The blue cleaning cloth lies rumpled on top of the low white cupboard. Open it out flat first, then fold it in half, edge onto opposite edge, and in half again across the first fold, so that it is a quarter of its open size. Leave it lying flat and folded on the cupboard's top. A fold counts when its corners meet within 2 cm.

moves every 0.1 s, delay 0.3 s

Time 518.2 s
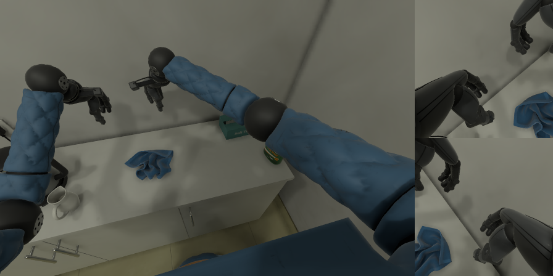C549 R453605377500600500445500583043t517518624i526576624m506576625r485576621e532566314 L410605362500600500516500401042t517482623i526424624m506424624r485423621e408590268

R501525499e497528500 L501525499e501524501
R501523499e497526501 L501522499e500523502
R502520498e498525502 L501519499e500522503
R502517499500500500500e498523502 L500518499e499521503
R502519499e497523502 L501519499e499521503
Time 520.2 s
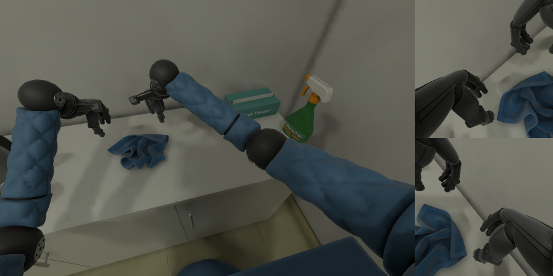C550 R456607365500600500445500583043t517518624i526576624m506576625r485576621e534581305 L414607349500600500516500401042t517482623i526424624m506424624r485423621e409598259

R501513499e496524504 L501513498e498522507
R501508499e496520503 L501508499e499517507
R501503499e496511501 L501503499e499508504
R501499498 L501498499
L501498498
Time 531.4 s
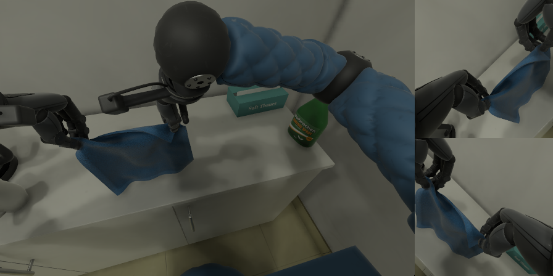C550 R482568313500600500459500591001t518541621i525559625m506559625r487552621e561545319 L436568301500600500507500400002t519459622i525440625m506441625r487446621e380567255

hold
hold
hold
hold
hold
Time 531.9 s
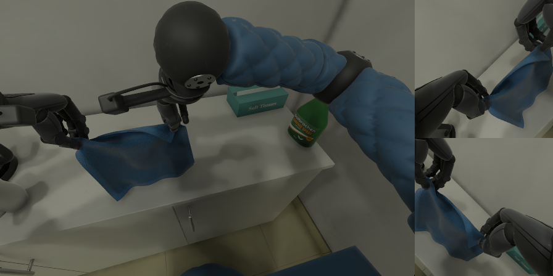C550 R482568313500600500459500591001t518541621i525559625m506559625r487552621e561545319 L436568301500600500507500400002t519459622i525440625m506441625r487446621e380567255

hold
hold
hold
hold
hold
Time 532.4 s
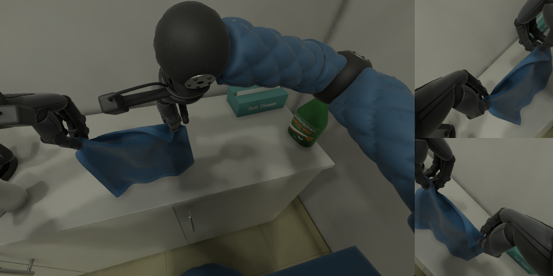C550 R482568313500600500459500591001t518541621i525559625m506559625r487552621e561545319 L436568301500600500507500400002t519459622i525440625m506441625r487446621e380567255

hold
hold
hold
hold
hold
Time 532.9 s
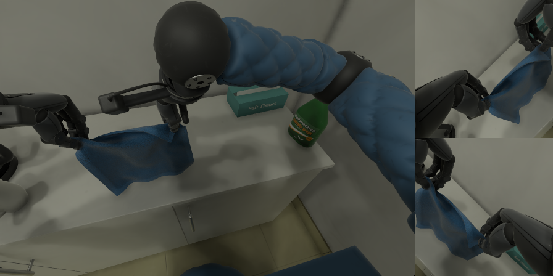C550 R482568313500600500459500591001t518541621i525559625m506559625r487552621e561545319 L436568301500600500507500400002t519459622i525440625m506441625r487446621e380567255

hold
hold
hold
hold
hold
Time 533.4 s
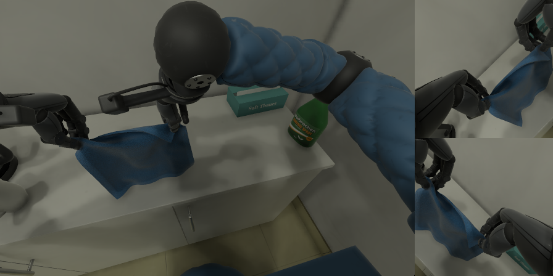C550 R482568313500600500459500591001t518541621i525559625m506559625r487552621e561545319 L436568301500600500507500400002t519459622i525440625m506441625r487446621e380567255

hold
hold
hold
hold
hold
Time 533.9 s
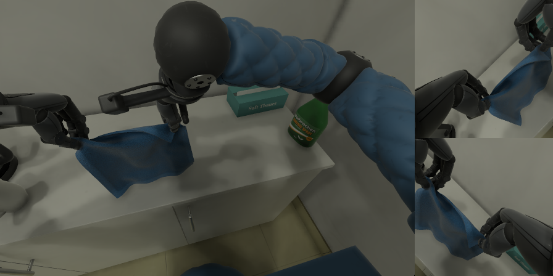C550 R482568313500600500459500591001t518541621i525559625m506559625r487552621e561545319 L436568301500600500507500400002t519459622i525440625m506441625r487446621e380567255

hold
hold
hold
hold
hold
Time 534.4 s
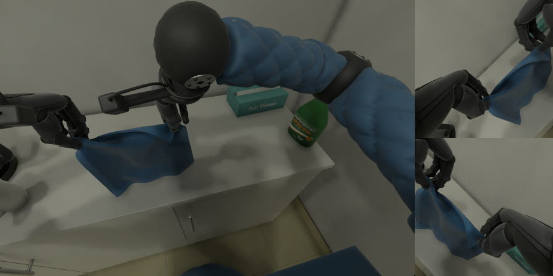C550 R482568313500600500459500591001t518541621i525559625m506559625r487552621e561545319 L436568301500600500507500400002t519459622i525440625m506441625r487446621e380567255

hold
R500504501e503500500 L500504502e497500496
R499510504500501500500e506499500 L499510505500501500500e493500491
R498517509e509495500 L497517511e489498487
R497523515500502500500e510494500 L496523518500502500500e488496486
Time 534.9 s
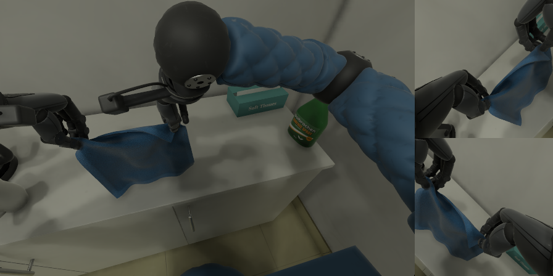C550 R482568313500600500459500591001t518541621i525559625m506559625r487552621e561545319 L436568301500600500507500400002t519459622i525440625m506441625r487446621e380567255

R496528522500503501500e508503500 L494527525500502500500e493503488
R494530526500503501500 L493530530500503500500
R493530529500503500500 L492531534501503500500
R493529531500503500500 L492529536501503500500
R493529531501503501500 L492529536501504500500e511516504
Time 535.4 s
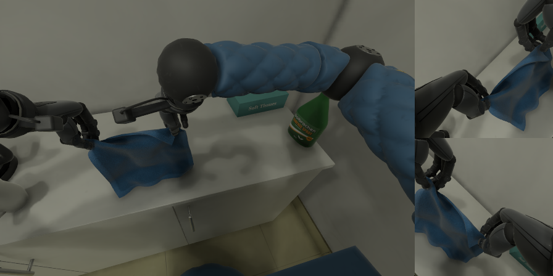C549 R480579320500600500462500592001t518541621i525559625m506559625r487552621e564543319 L434579310500600500505500400002t519459622i525440625m506441625r487446621e375566249

R493529531501504501500e494521497 L492529536501504500500
R493530530501504500500 L492529536501503500500
R492530530500503500500 L491530536501503500500
R492529531500503501500 L491529536501503500500
R493528531501503501500 L492527537501503500500
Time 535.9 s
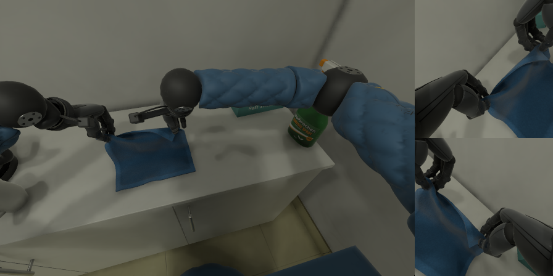C550 R476596337500600500468500595001t518541621i525559625m506559625r487552621e563553318 L429596329500600500498500400002t519459622i525440625m506441625r487446621e379574249

R493524530501504500500 L493524537501504500500
R493520529501504500500e482506497 L493520535501504500500
R494515525 L493514529
R495510520501502501500 L495509523501502500500i499513496m500506497
R496506513500502501500t501505498i500495498m500499499r499506500 L497504517t499495498i500506498m500501499r500495501
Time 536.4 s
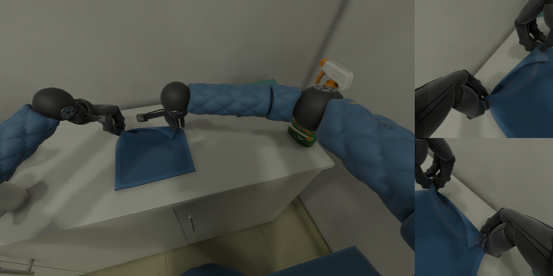C550 R471612354500600500474500596001t517541621i525559625m506559625r487552621e556561316 L424612350501600499492500400002t519459622i525440625m506441625r487446621e387578256

R498502507t500489502i501508500m500509500r499514500 L499502510501501501500t498511501i501494500m500491500r499485501
R500499503t499478502i501516500m500512499r498518500 L500500504t498522502i501485500m500484500r498480500
Rt499476502i502517500m500514500r498518500 Lt498524502i502483500r499486499
Rm500511500r499512500 Lt499517501i501488500m500490500r499491499
Rt500493500i500504500 Lt500507500i500496500m500496500r500495500
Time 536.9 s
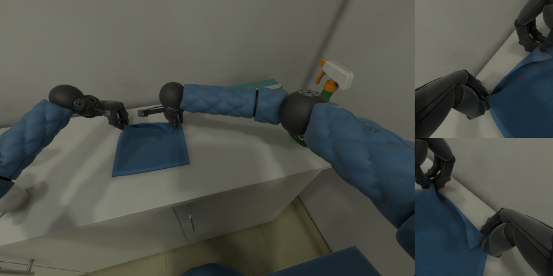C550 R469618364500600500477500597004t518540621i525560624m506561625r486558621e550562315 L421618361500600500488500401005t518460622i525440625m506439625r486441622e394577263

R500499499 Lt500501500
R500499500 L500498500r500498500
R500498503 L499498503
R499498507 L499498508
R497497513 L498497513
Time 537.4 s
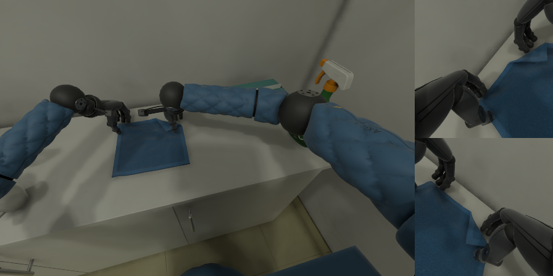C550 R469618364500600500477500597043t517517623i526577625m506576624r485576621e550562315 L421618362500600500488500401043t517483624i526424625m506424625r485424621e394577264

R496496517 L496496515
R496493517501499500500 L496493514500499500500
R499488513501498500500 L497488509500497500500
R502480507500496500500 L497480499500495500500
R504476502500494500500 L499476491501494500500
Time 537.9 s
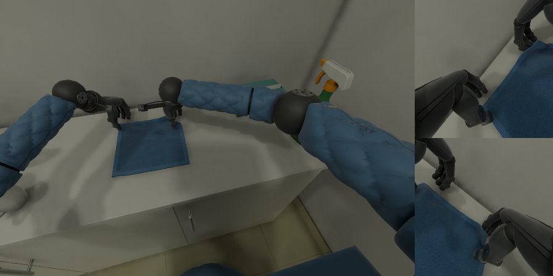C550 R467617370500600500477500597043t517517623i526576625m506576624r485576621e546561314 L420617367500600500488500401042t517483624i526424625m506424625r485424621e398574268

R504479498500495500500 L499480489501495500500
R504487497500496500500e505492503 L500487492500497500500
R502493499 L500493496
hold
hold
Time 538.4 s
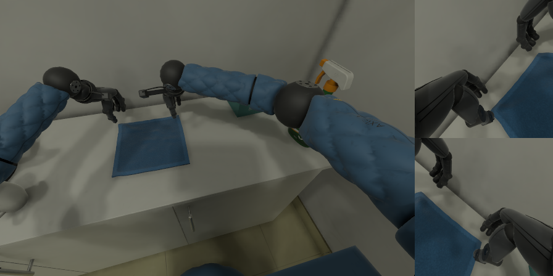C550 R468609374500600500470500595043t517517623i526576625m506576624r485576621e547557316 L418608368501600501496501400042t517483624i526424625m506424625r485424621e396572268

R501498498
hold
hold
R501503500 L503503497499497500500
R502508501499501500500 L506508496499493500500
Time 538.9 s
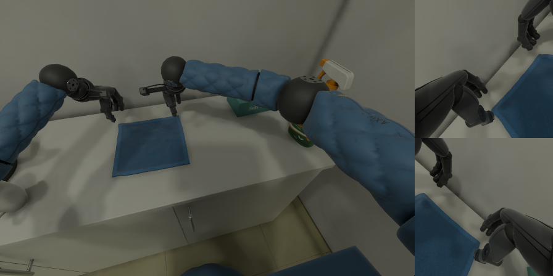C550 R468607374500600500468500595043t517517623i526576625m506576624r485576621e548555316 L418607367500600501497501400042t517483624i526424625m506424625r485424621e396571268

R503514502498501500500 L508513495498491500500e506504502
R503517502498500499500 L509516494498490500500
R502517501 L507516495498492500500
R501515500499500500500 L504516496499495500500
R501512500 L502513498
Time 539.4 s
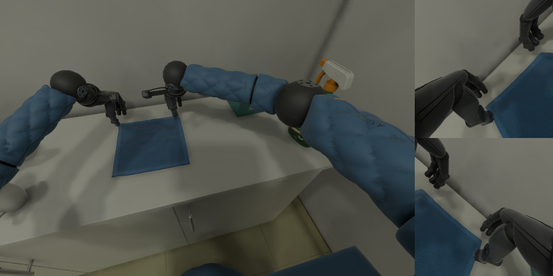C550 R469612375501600498469502595043t517517623i526576625m506576624r485576621e547557315 L420612365501600498508498400042t517483624i526424625m506424625r485424621e397573268

R501508499 L501509499
hold
R501500499
R501499499
hold
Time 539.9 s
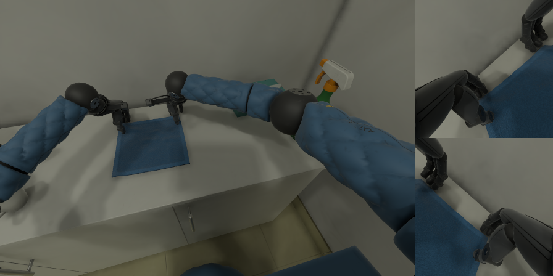C550 R469620375501600497468504595043t517517623i526576625m506576624r485576621e545561314 L422619364501600497515497401042t517483624i526424625m506424625r485424621e399576267

hold
R501500499 L501500499
R501501499t500503500i500498500m500498500r500497500 Lt500497500i500503500m500503500r500503500
R501502499t500505500i500495500m500495500r500495500 L500500499t500495500i499505500m500505500r500505500
Rr500495500 L500501499t500495500i499505500m500505500
R501503498t500505500m500495500r500495500 Lt500495500i500505500m500505500r500505500
Rt500504500i500495500 Lt501495499m500501499r501506500
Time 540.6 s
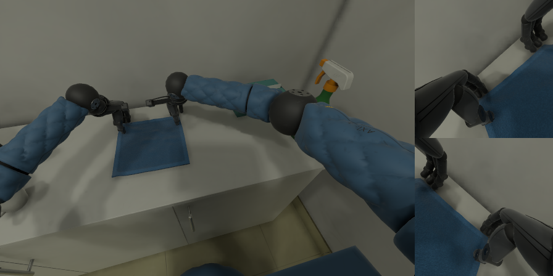C550 R469620375501600497469503595043t517517623i526576625m506576624r485576621e544561314 L422620364501600497514497401041t517482624i526425625m506424625r485424621e399577267

Rt501500500i500499500m500501500r500497500 L501501499t501487497i499507498m500504499r501506500
Rt501508498i500495499m500498499r500496500 L500502499t502480495i499511497m500506498r500505500
Rt502516497i499490498m500496499 Lt501485497i499508498m500505499
Rt502521495i499488497m500493498 Lt501493499r500503500
R502502498i499490498r500498500 Lt500502501i500500501m500501501r500504500
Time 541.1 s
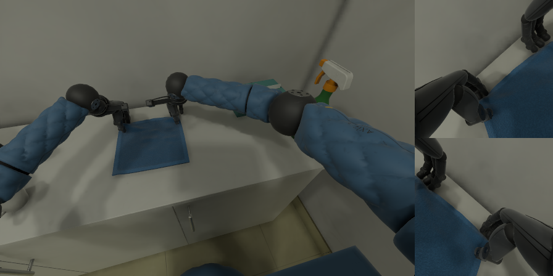C549 R468620376501600497469503595033t516522623i526572625m506570624r485569621e544562314 L422620365501600497514497401027t517475623i525432625m506430624r486433621e399577268

Rt500507498m500496499r500497500 L501501498t499505502i500499501
Rt500498502i500500501m500498501r500496500 Lt499506502r500503500
R501501498t499494502i500502501m500500501 Li500498501r500502500
R501502498t499493502m500500501r500497500 L500502498t500505502r500502500
Rt499493502i500502501r500497500 Lt500505502
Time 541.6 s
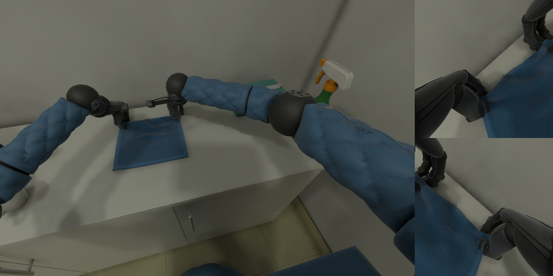C550 R469621375501600497469503595006t518540619i525561622m506564622r486565621e544562314 L422620365501600497514497401008t518462621i525439623m506435623r486438621e399577267

Rt499494502i500502501m500500501
R501503498t500496502 Lt500503501m500501500r500501500
Rt500503500i500498500m500498500 Lt500497499i500503499m500503499
Rt501511497i499494499m500496499 Lt501491497i499507498m500505499r500501500
Rt501513496i499492498m500495499r500499500 Lt501489496i499508498
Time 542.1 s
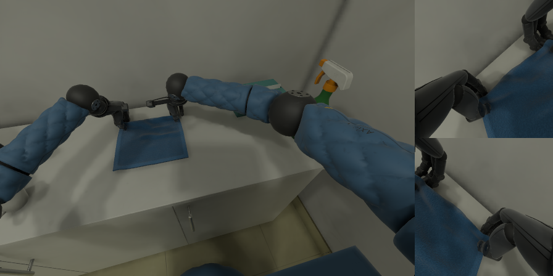C549 R469620376501600497469503595010t518536621i525561623m506563623r486560621e544562314 L422620365501600498514497401012t517465622i525438624m506436624r486441621e399577267

Rt501512496i499493498m500495499r500498500 L500501499t501489496i499507498m500504499r500501500
Ri499493498m500496499 Lt501489496i499507498m500504499r500501500
Rm500496499r500498500 Lt501489496
Rt501510496i499492498r500498500 Lt501488496r500501500
Rt501511496m500496499 Li499508498m500503499r500502500
Ri499491498 Lt501488496
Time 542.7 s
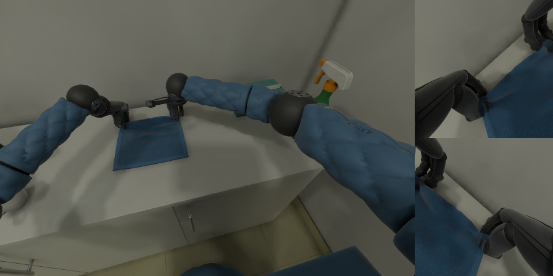C549 R469620376501600497469503595002t517541620i525559623m506558623r487557621e544562314 L422620365501600497514497401002t518461621i524443623m506441623r486443621e399577268

Rr500499500 Lm500504499
R501502498t501512496i499491497m500496499r500499500 Lt501487495i499509497r500501500
R502500497r500498500 L500499498r500501500
R502496497i499491497m500495499 L501495497m500504499
R502488495t502513495i499490497m500495498 L501487495t502486495r500501500
R502479492r500499500 L502478493
R503472488t502514495m500495498r500499500 L503472488i499510497r500501500
R505470485i499490496 L505471484t501485495m500504499r500501500
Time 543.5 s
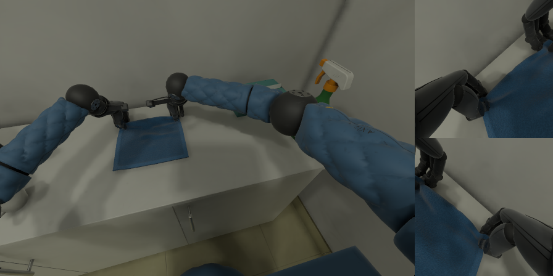C550 R469620375501600497469503595001t517541621i525558624m506557624r487555621e545562314 L422620364501600497514497401001t517461621i524443624m506442623r487445621e399577267

R506473479r500499500 L506473478
R507478473i499489496m500494498 L507477473i499511496m500505498r500501500
R508485470e516494503 L508485468t502484494i499512496r500502500
R509494468t502515494 L509494466m500506498
R508505468r500499500 L509505467
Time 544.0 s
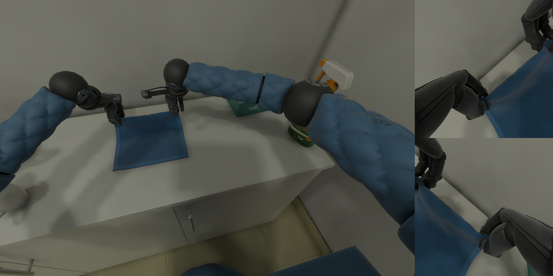C550 R471607368501600497469503595000t518541622i525558624m506557624r487553621e552557316 L424607357501600497515497401001t517460622i524442624m506443624r487446621e393575264

R508513471 L508512470e491508484
R507518475 L507517475t502483493i499512495r500501500
R505519479 L506519479
R504519484 L505519483
R504516489 L504516488
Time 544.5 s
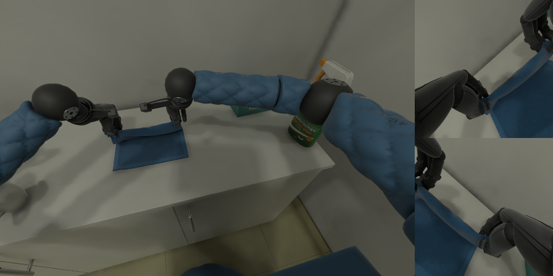C550 R475606352501600497469503595000t518540622i524558624m506556624r487552621e561558317 L428606340501600497515497401001t517460622i524443625m506443624r487448621e386578255

R503511492t501506498i500496498m500501499r499506501 L502512492t501492497i500505498m500500499r499494501
R502507494t500490501i501508500m500511500r499514501 L502507494t500509500i501492500m500489500r499486501
Rt499478502i502517500m500515500r498519500 L501503497t499521501i502483500m500482500r498474501
Rt499476502i502518500m500514500r498520500 L501500499t499523501i502482500m500483500r498480500
Ri501512500m500511500r499512499 Lr499489499
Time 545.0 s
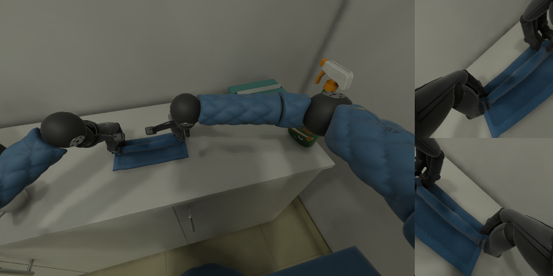C550 R477616344501600497469503595000t518540622i525558624m506557624r487553621e563564315 L430615332501600497515497401001t517460622i524442625m506443624r487448621e384583248

R500499499t500493500i500504500 Lt500507500i500495500m500496500r500497499
Rt500499500 Lr500499499
Rr500501500
hold
R500499500
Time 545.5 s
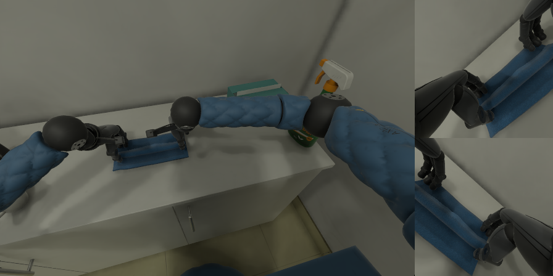C550 R477617343501600497469503595041t517518624i526576624m506574624r485575621e563565315 L430617331501600497514497401042t517482623i526424625m506424624r485425622e384583248

hold
hold
hold
R502499495 L502498495
R503499490e502499500 L503499490
R505499483e504499500 L504499483
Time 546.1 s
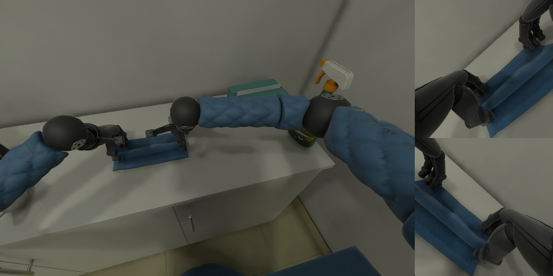C550 R477617343501600497469503595042t517517624i526576624m506576624r485576621e563565315 L430617331501600497514497401043t517483623i526424625m506424624r485424621e384583248

R506498478 L506499478
R507499475 L507499475
R508499474 L507499474
R508498474 L507498474
R507494476 L507494476
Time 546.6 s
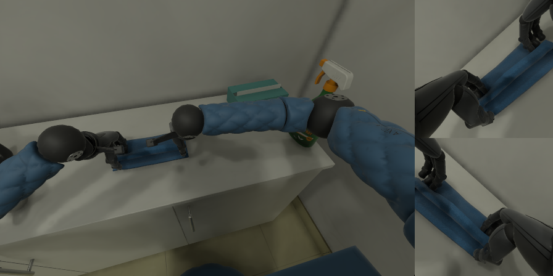C550 R479617336501600497468503595042t517518624i526576624m506576624r485576621e565565315 L432617323501600497514497401043t517483623i526424625m506424624r485424621e383584245

R506485483 L505486482499501500500
R506477490e502488504 L503479490500503500500t500501500i500499500m500498500r500498500e494490503
R507475499e505485504 L501479498501508500500
R509478507500500500500e508487503 L500484503501513499500
R511482511 L499491506501516499500i500499500
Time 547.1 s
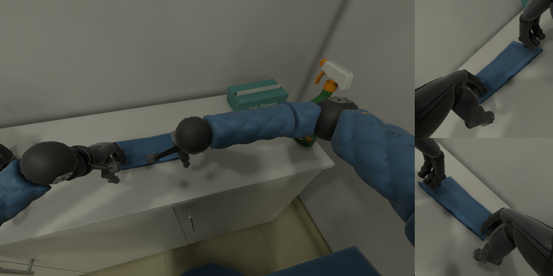C549 R482613324501600497469503595042t517518624i526576624m506576624r485576621e568566315 L435613312501600497513497401043t517483623i526424625m506424624r485424621e380585239

R512486513 L498497508501518499500
R513488513501500500500 L497498508502519499500
R513488513 L497499508502519498500
R513488513 L498499508502518498500
R513488514 L498499508503518499500
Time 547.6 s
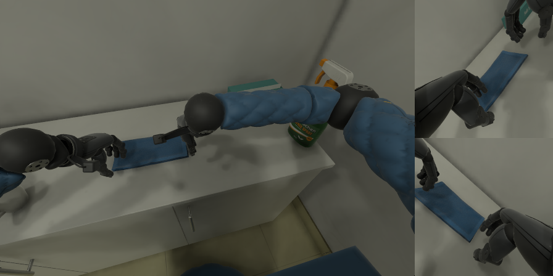C550 R488603329501600497469503595042t517518624i526576624m506576624r485576621e573559316 L435608315502600499485499401045t517484623i526422625m506422624r485422621e375579238

R513488513 L498499508503519499500
R513488512 L497500508502519499500
R513489513501500500500 L497500508502519499500
R512488513 L498499508502519499500
R513488513 L498499508502518499500
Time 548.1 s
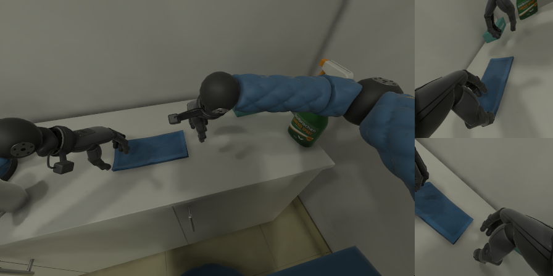C550 R494597336501600498469502595042t517518624i526576624m506576624r485576621e580556315 L433608319504600502454504411045t517484623i526422625m506422624r485422621e373576237

R513488514e512491498 L498499508502518499500
R513489513501500501500 L498499508502519499500
R513488513 L498499508502519499500
R513488513 L498499507502519499500
R512488513 L498499507502519499500
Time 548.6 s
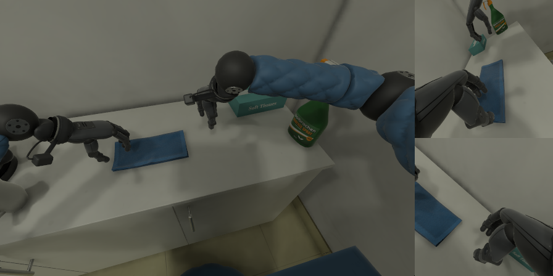C550 R501591345501600499469501595042t517518624i526576624m506576624r485576621e587552314 L432608324508600503424508435045t517484623i526422625m506422624r485422621e374575241

R512489512501500500500 L498500508502518499500
R511489511 L498500507502517500500
R509491508 L498499505502513500500
R506494505 L499498503501508500500
hold
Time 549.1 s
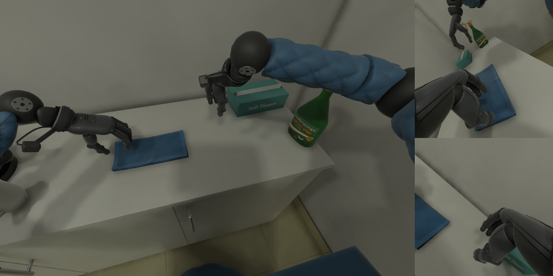C550 R508586352500600500469500595042t517518624i526576624m506576624r485576621e592549312 L430609329512599503407512466045t517484623i526422625m506422624r485422621e380575250

L501499499501501500500
L500499499
hold
L500499499
L500506498500499500500
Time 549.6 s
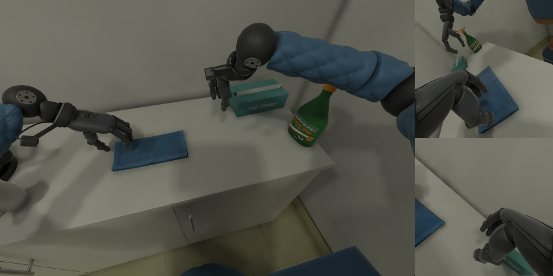C550 R510584354500600500468500595042t517518624i526576624m506576624r485576621e594548312 L430609330512599503403513477045t517484623i526422625m506422624r485422621e383574254

L499514497
L498519497
L499519497
L500514498500499500500
L501509499
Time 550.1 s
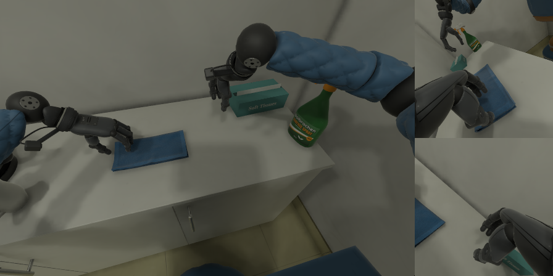C550 R510584354500600500469500595042t517518624i526576624m506576624r485576621e594548312 L429613330512599504404513476045t517484623i526422625m506422624r485422621e383576253

L501504499
hold
hold
Lt500501501
L500501499
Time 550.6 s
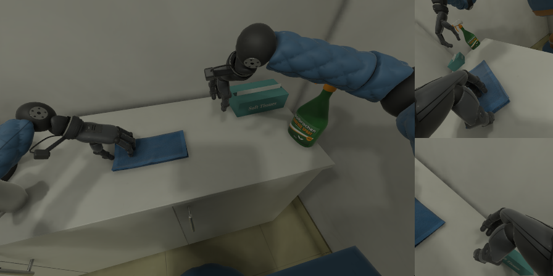C550 R510584354500600500469500595042t517518624i526576624m506576624r485576621e594548312 L429619330512599504404513475045t517484623i526422625m506422624r485422621e384579251

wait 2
L500502499t500499500r500505500
L500502498500500498500t500492499i500505500m500502500r501506500
L500502498500500497500t501484497i499509499m500504499
L500503498501500497500t502478495i499512498m500506499
L500501499501500497500t502481496i499511498m500507499r500503500
L500500499501500497500t501487497i499508498m500507499r500504500
L500500499501500497500t500493499i499507499m500506500r500505500
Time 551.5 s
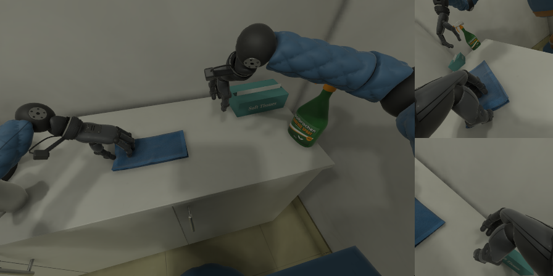C550 R510584354500600500469500595042t517518624i526576624m506576624r485576621e594548312 L429619330514599504404515475032t517475622i526428624m506425624r485427621e384579251

L500500499t500494499i500506499m500505500r500505500
L500501499500500498500t500495499i499507499m500505500r500505500
L500502499501500497500t500494498m500505499r500505500
L500502499501500497500t500493498i499508498m500505499r500504500
L500502499500500498500m500505499r500503500
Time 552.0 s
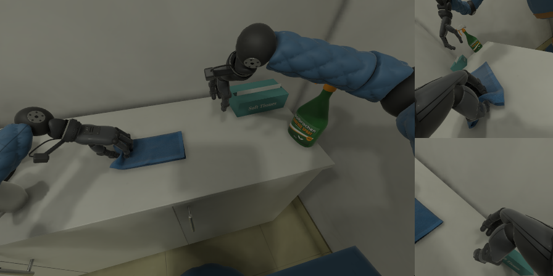C550 R510584354500600500469500595042t517518624i526576624m506576624r485576621e594548312 L429620330519598505405519476009t518460620i525436623m506432623r486433621e384580250

L500503499500500498500t500492498r500502500
L500502498501500498500i499508498m500505499r500502500
L500502498i499509498r500502500
Lt501492497m500505499r500502500
L500503499t501491497m500505499r500502500
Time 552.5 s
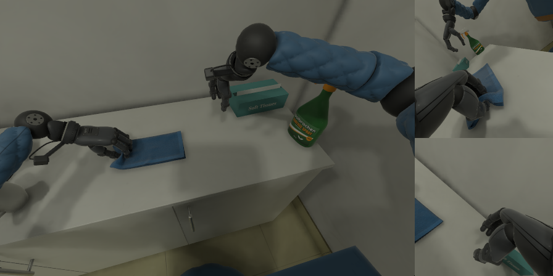C550 R510584354500600500469500595042t517518624i526576624m506576624r485576621e594548312 L430620330524597506406525476006t518459620i525438623m506436623r486438621e384582250

Li499510497m500505499r500502500
hold
Lt501490496m500506498r500502500
hold
L500498499500500500500
L501497499
L503492499499500501500i499511497
L506484500499500502500
L511475502499500503500t501489496r500501500
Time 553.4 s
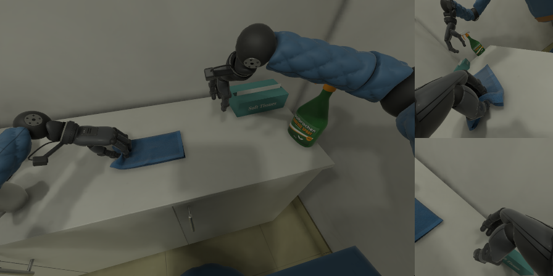C550 R510584354500600500469500595042t517518624i526576624m506576624r485576621e594548312 L429620330526596507407527476005t518459620i525438624m506437624r486441621e384582249

L516470503499500505500m500506498
L522471504499500506500t501488496r500501500
L528474506498500508500i499511496
L534480507498500509500r500501500
L538487508498500510500t501487495
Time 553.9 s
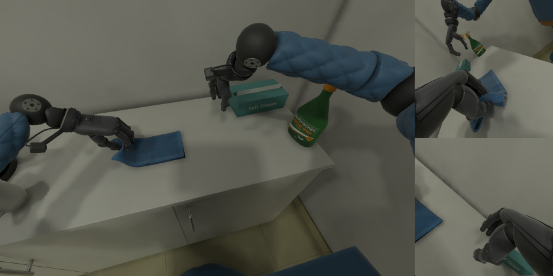C550 R510584354500600500469500595042t517518624i526576624m506576624r485576621e594548312 L435609331520598505405520476005t518460621i525439624m506438624r486442621e384578252

L538496508497500510500
L537504509498500510500
L534511508498500509500e527493523
L530515506498500508500
L523516504499500507500
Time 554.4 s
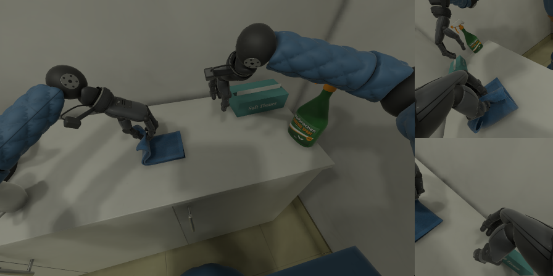C550 R510584354500600500469500595042t517518624i526576624m506576624r485576621e594548312 L452603335504600501403504475004t518460621i525439624m506439624r487443621e393572266

L518515503499500505500
L513512503500500503500t501490496i499508497m500503499r500499500
L508508501500500502500t500503500i500498500m500495500r499491500
L504504499t499519502i501487501m500486501r498483500
L501501499t499523502i502483501m500486501r498481500
